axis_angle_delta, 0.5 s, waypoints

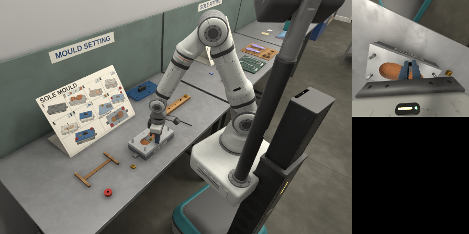R 321 262 60, 0 0 -100, -64 77 0, 8. Base. Camera -323 750 885, 56 -52 -64, -64 -77 6

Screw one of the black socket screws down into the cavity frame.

position: 0.0 0.0 0.0; rotation: 0.00 0.00 -1.00 67.2; gripper: 0.0
base: 0.0 0.0 0.0
